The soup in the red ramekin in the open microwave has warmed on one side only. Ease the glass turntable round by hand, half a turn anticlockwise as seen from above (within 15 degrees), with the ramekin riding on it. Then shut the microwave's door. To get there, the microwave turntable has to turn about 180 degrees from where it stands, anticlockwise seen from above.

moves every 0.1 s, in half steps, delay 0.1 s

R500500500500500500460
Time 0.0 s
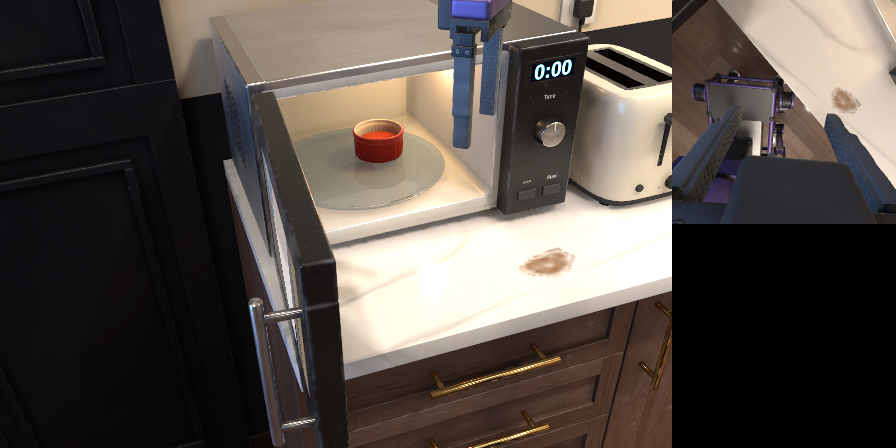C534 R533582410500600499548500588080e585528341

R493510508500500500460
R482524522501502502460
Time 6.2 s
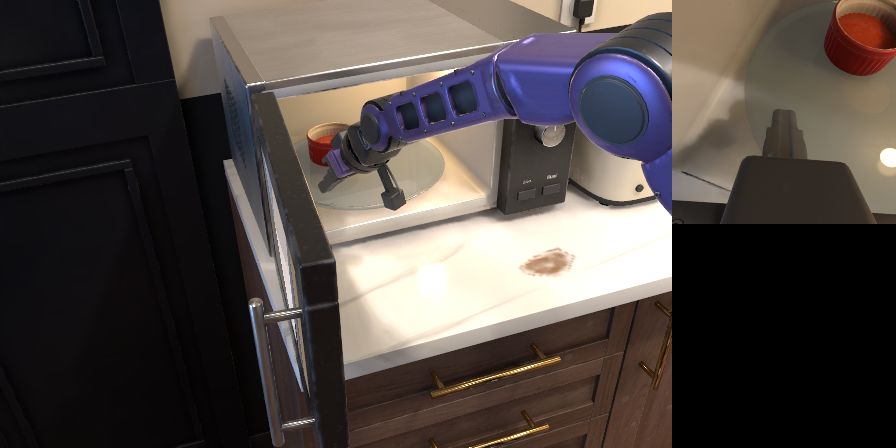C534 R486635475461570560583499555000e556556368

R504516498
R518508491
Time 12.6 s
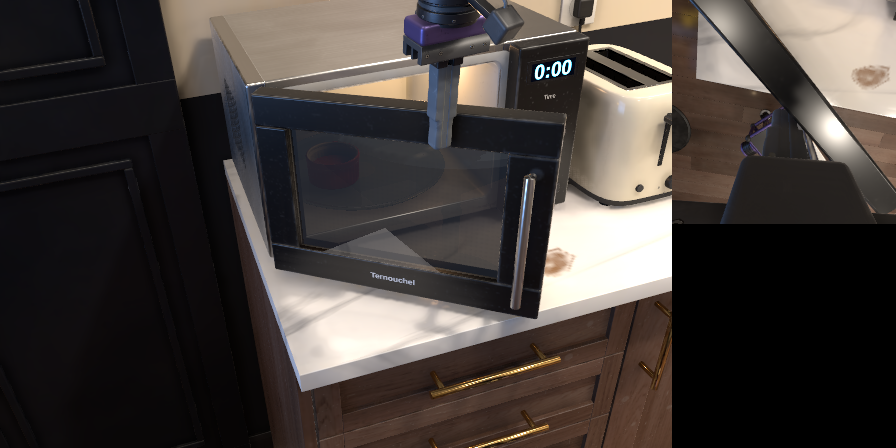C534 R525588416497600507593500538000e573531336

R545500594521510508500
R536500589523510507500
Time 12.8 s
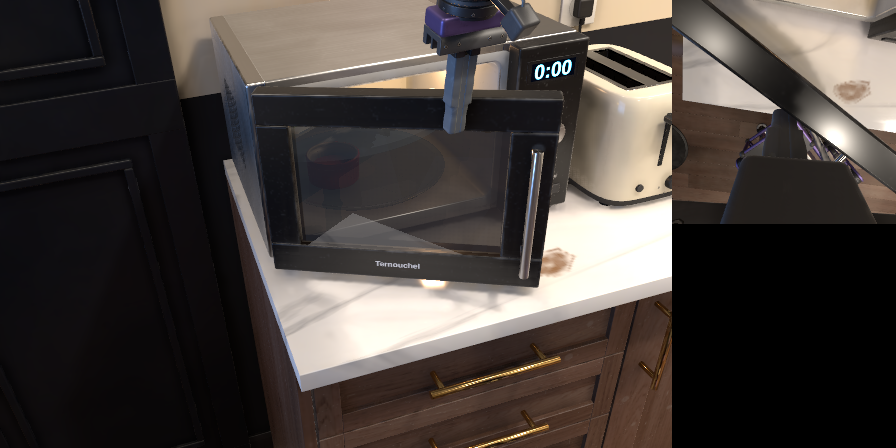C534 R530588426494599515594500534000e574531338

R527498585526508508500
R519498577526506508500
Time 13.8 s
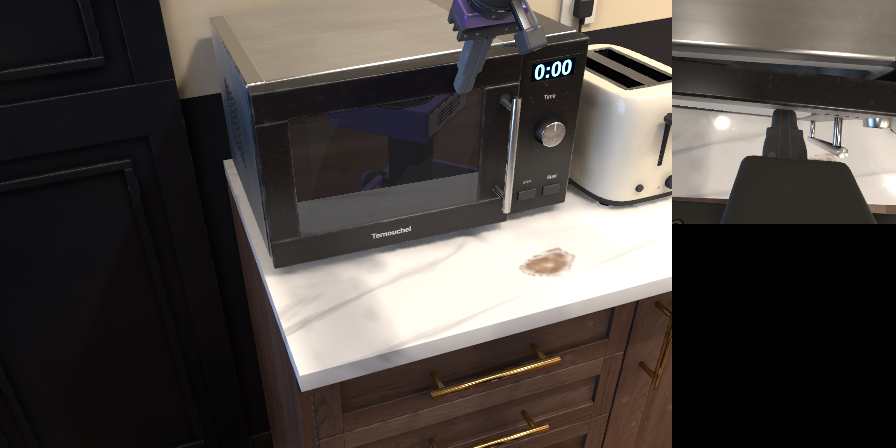C534 R537588455488588545597500526000e573533343

R498500528
R498500528
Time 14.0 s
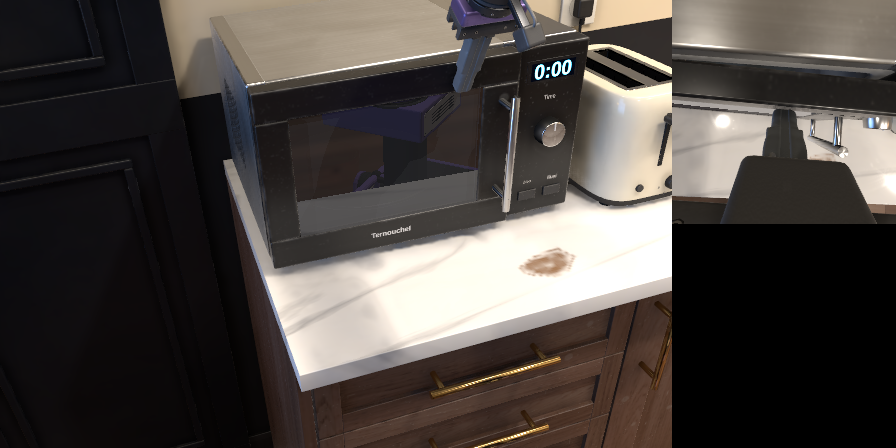C534 R537588455488589544597500526000e573533345

hold
hold
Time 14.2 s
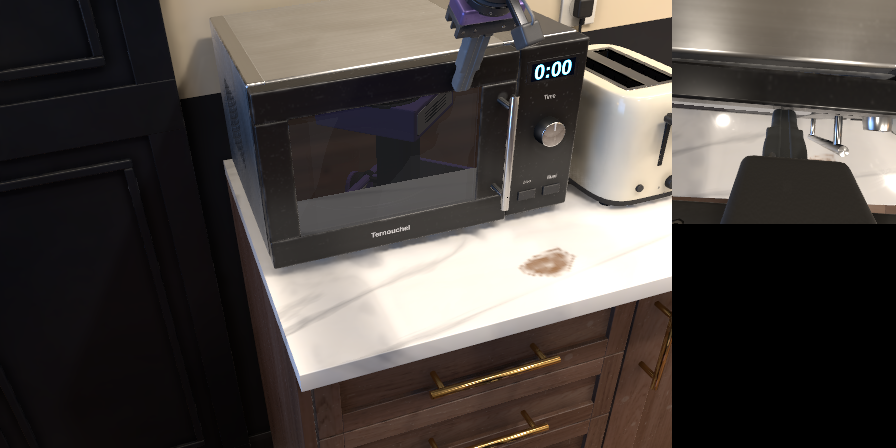C534 R536588456488589544597500526000e572534346

hold
R508498494497502499500
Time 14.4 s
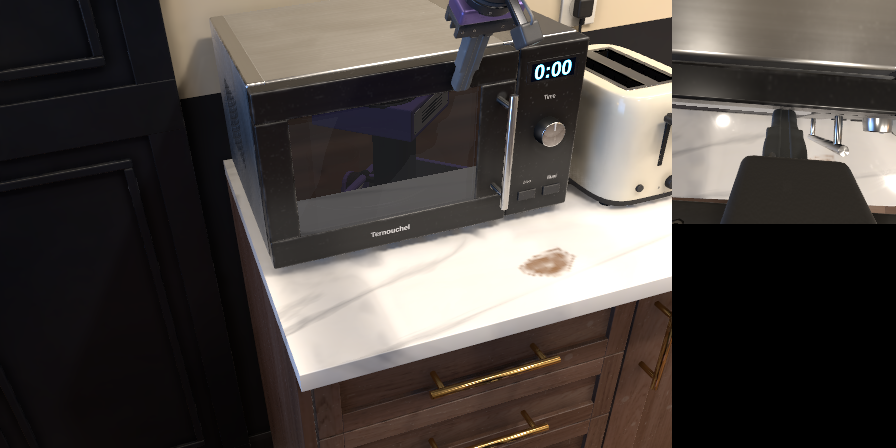C534 R536588456488589544596500526000e572534346

R515494466489502496540
R520488435480500494540
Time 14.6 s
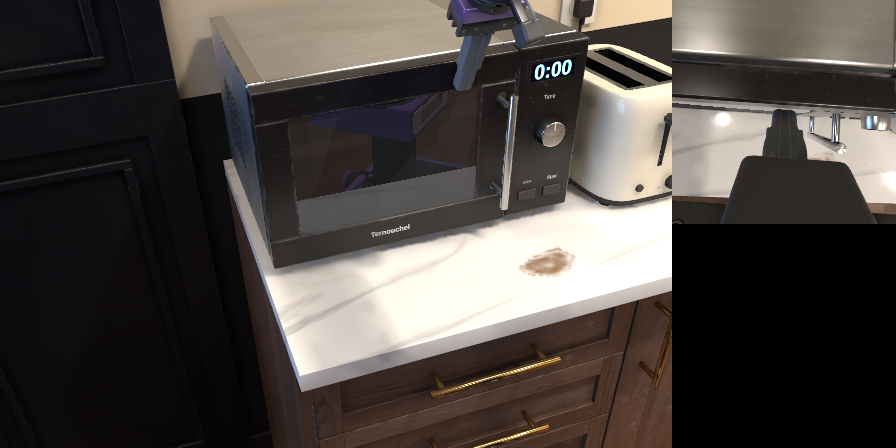C534 R538588455489590542597500526000e572534346

R520480422474500492540
R523474423472500491540
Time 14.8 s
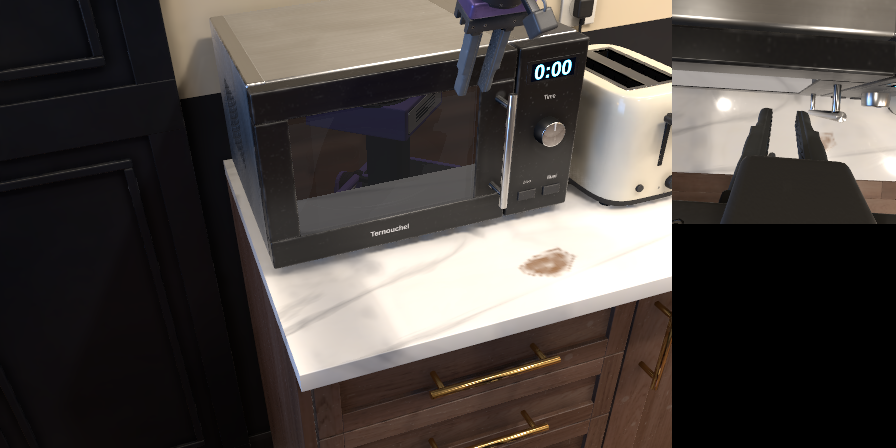C534 R540586447491594534597500526029e574532344

R522468425472500493540
R517470439478500495529
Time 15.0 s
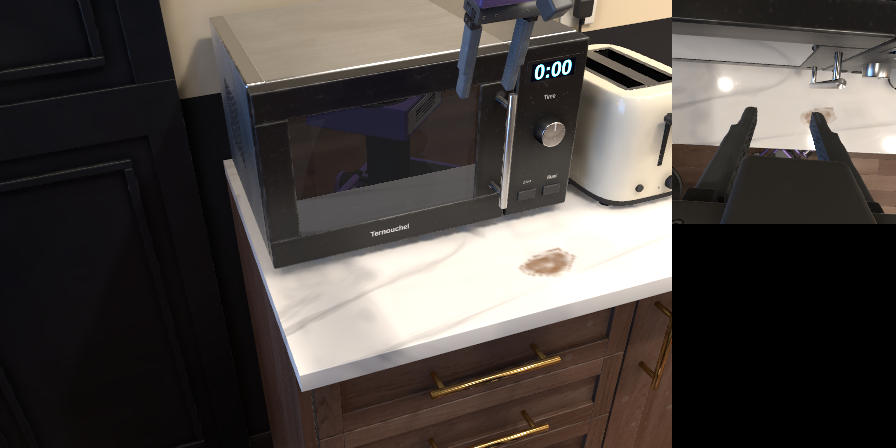C534 R543582437494597522597500526065e577531342

R512476456484500494500
R507488477
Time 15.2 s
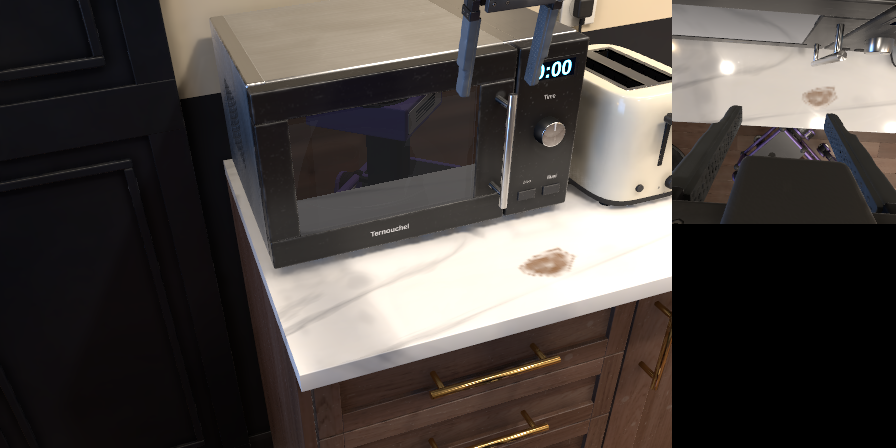C534 R544580433495598517597500526080e578531341

R501496493496500500500
hold
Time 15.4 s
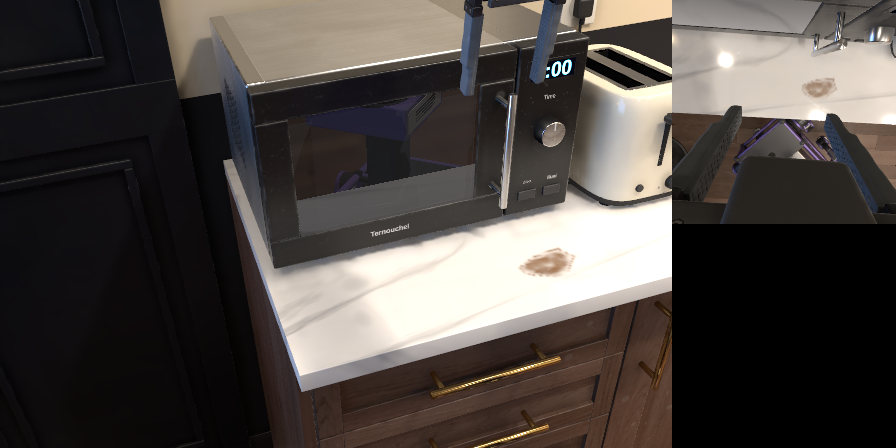C534 R544579431496599515597500526080e578530341

R500500500
hold
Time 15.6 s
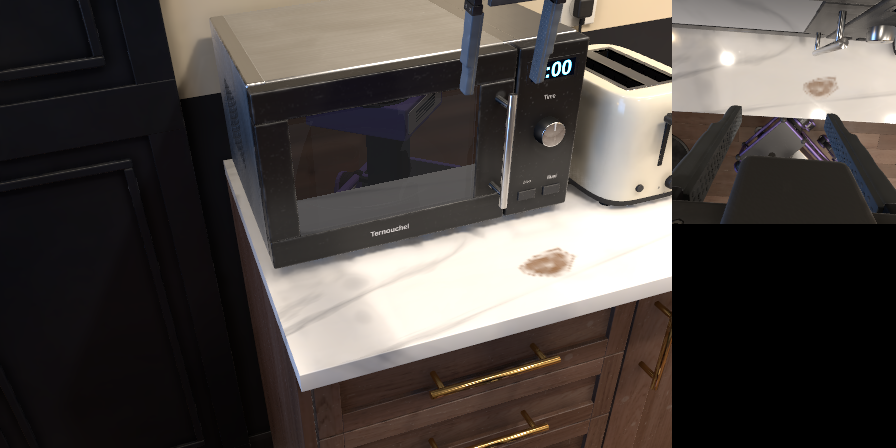C534 R544579431496599514597500526080e578531341

hold
hold
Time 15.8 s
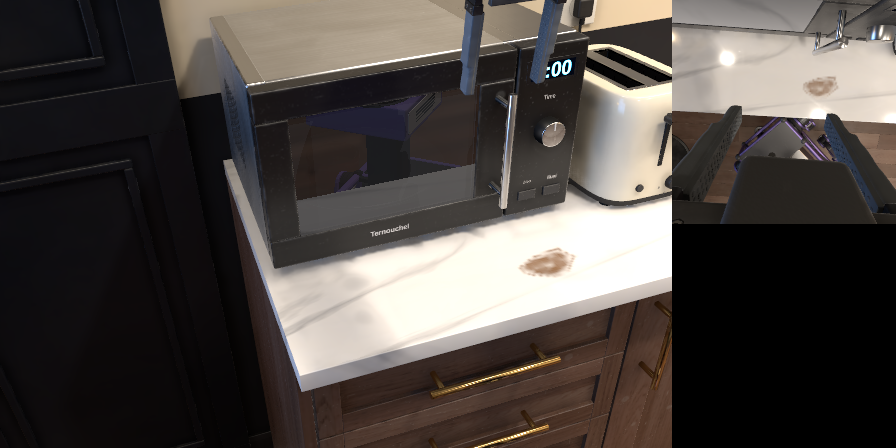C534 R544579431496599514597500526080e578530341

hold
hold
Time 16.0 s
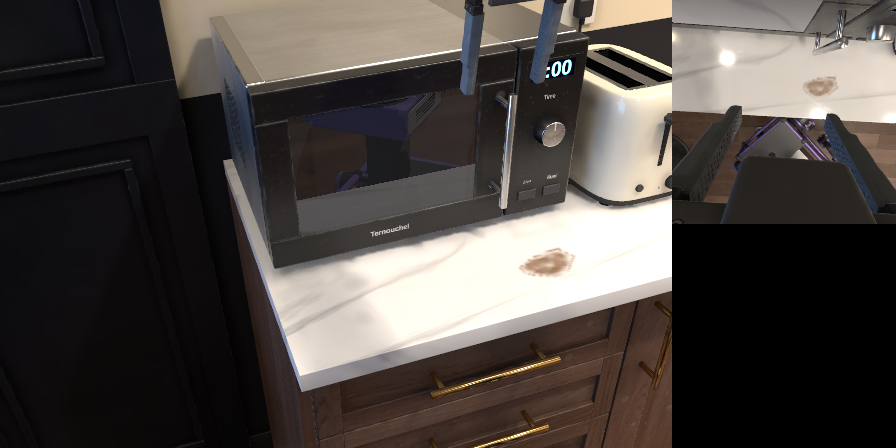C534 R544579431496599514597500526080e578530341

hold
hold
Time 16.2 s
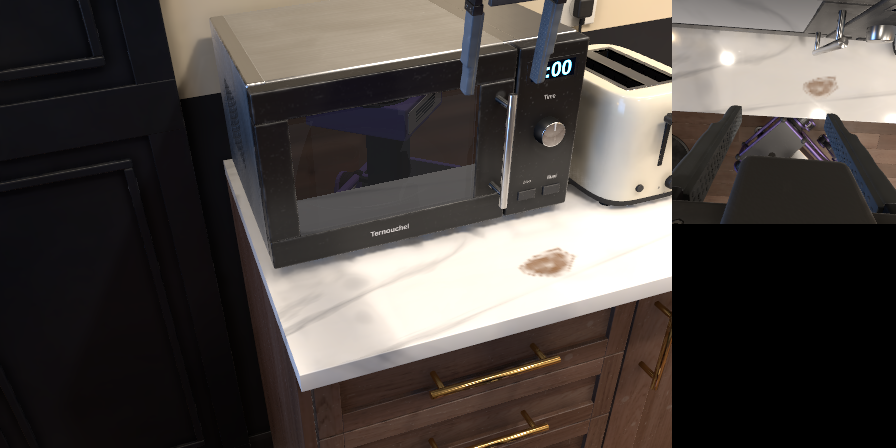C534 R544579431496599514597500526080e578530341

done
